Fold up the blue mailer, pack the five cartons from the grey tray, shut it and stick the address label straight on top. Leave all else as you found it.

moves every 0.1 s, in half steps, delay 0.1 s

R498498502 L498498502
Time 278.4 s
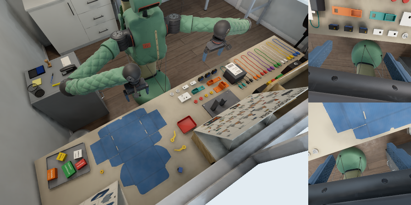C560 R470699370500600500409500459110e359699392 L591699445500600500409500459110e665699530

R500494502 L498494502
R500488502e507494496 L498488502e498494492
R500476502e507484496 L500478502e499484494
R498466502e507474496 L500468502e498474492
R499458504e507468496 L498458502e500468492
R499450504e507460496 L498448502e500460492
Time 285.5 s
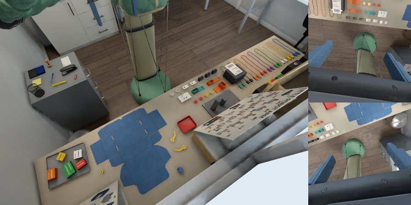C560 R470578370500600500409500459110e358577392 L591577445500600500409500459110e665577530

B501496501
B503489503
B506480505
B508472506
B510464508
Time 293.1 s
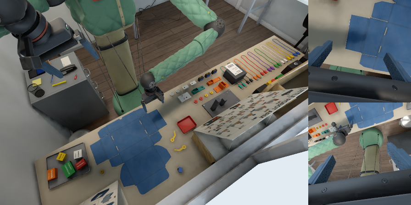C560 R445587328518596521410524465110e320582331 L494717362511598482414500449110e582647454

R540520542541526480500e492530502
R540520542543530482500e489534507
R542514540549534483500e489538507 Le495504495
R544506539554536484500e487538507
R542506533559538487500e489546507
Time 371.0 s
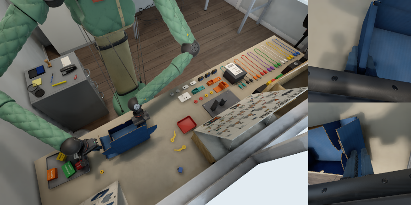C560 R411739303530594516417534455009e296636356 L477757338525585454412500452009e552678447

R499558504510510446500
R517544511509510449500
R536528523507510457500
R552508531505510466500
R555484533500508484500e512524506
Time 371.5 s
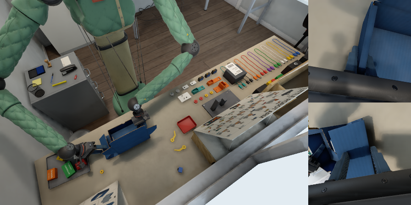C560 R415750305567572519436569466047e293647364 L477757338525585454412500452010e553677447

R550470530495504497500e510498490
R545466525491504504500
R545472527490504509500
R541482526484504520500
R534488521478504530500
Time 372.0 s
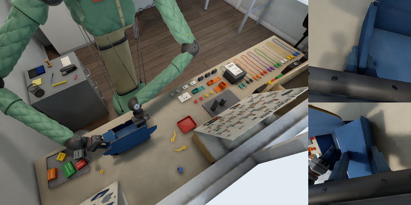C560 R426744311567573512434566464048e292646364 L477757338525585454412500452009e552678447

R524496515474504537500e532476460
R514502509472504539500e535488465
R508508506469502542500
R501512504467502546500
R496522501469502546500
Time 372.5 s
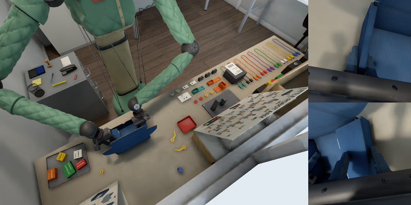C560 R430745313539591490417531454047e298641356 L477757338525585454412500452009e552677447

R493534497471502544500
R489548496478502532500
R487556495
R489542496
hold
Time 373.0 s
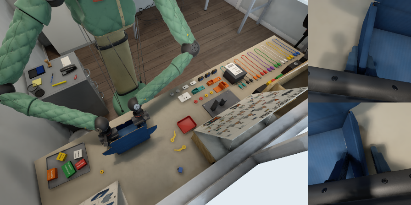C560 R428755312515595473412501452047e308649354 L477757338525585454412500452009e552678447

hold
hold
R501500496498500502461e514500491
R504502491
R502500491
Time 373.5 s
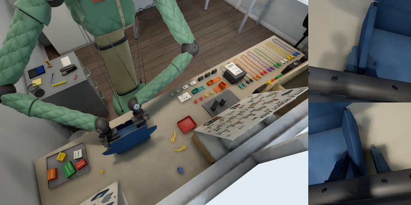C560 R428757312515595473412501452048e309650354 L477757338525585454412500452009e552678447

hold
R495496495
R500496500498500498500
R500496500486500493500
R500498500475502487495
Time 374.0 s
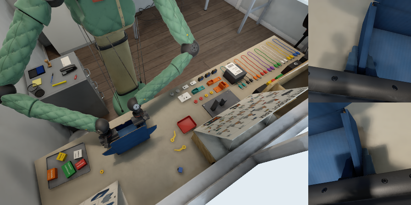C560 R428757311516595472412500452012e309650354 L477757338525585454413500451009e552678447

R498504500472502486504
R498510500474500485500
R498518498477500487500
R496528499479500488500
R496530501484500491500
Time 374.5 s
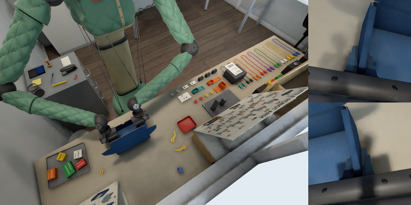C560 R428757310524587456412500452010e305653358 L477757338525585454412500452009e552678447

R495530503
hold
hold
hold
hold
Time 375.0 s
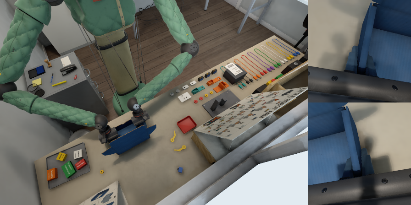C560 R428758310525586455412500452010e305653359 L477757338525585454413500452009e551678447

R497518505 L506504501493502495500
R499510506 L508498500
R502500508 L508496498
R502494508
R504494507
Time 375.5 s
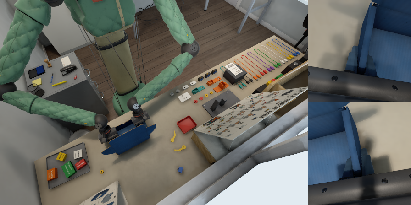C560 R428757310524586455412500453010e304654359 L477757338525585453412500452009e552678447

L507500503
hold
hold
R500496502500500500500 L500498502500500500500
hold
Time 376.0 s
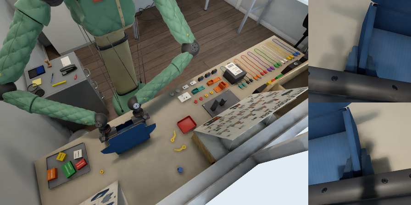C560 R428756310525584452412500453010e303654360 L477756338526584451412500453009e553678448

hold
hold
hold
R501496504500500500500 L501496504500500500500
hold
R500496502
